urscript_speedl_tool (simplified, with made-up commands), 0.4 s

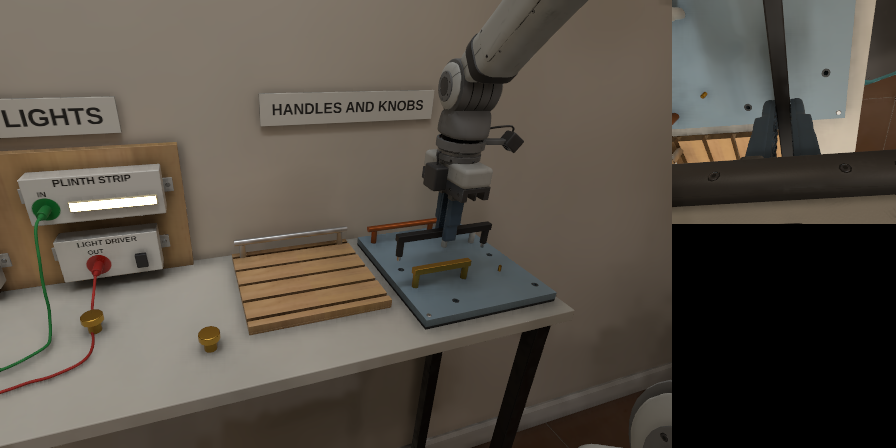R 186 293 595, -1 100 0, 33 1 -94, 11. Camera 412, 1 43 90, 100 -3 0

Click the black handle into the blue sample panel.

speedl(in_tool([0.173, 0.115, 0.052, 0.01, -0.01, 0.00]), a=5)
rq_move(255)
